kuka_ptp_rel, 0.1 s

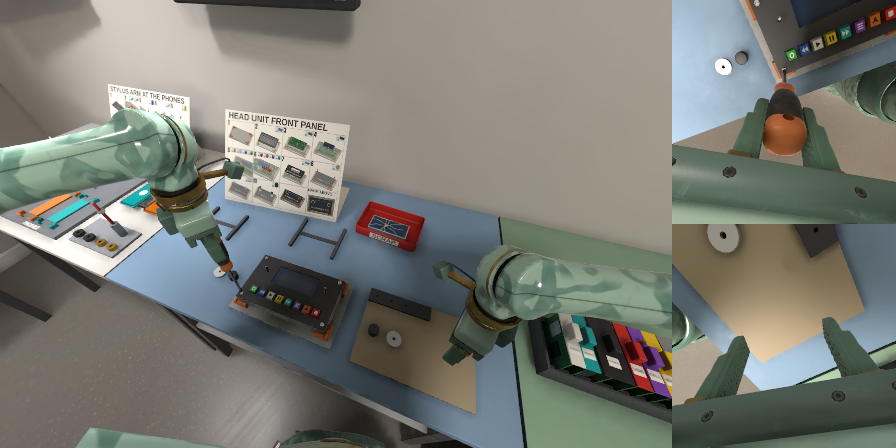R joints 78 55 -96 134 100 -100 56, 318 -207 96, -1 -1 -100, 83 -56 -1, 73. L joints 92 61 -84 123 128 -114 -132, 396 262 215, 0 -1 -100, -77 -63 1, 31. Torso joints 357. Base. Camera 140 8 574, 69 7 -72, 10 -100 0

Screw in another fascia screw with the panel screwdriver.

R: PTP_REL {A1 -0.05, A2 -0.04, A3 -0.01, A4 -0.08, A5 -0.04, A6 0.03, A7 -0.04}
L: PTP_REL {A1 1.37, A2 0.01, A3 -1.64, A4 -0.06, A5 -0.18, A6 1.02, A7 11.86}
L: GRIP(0.0)
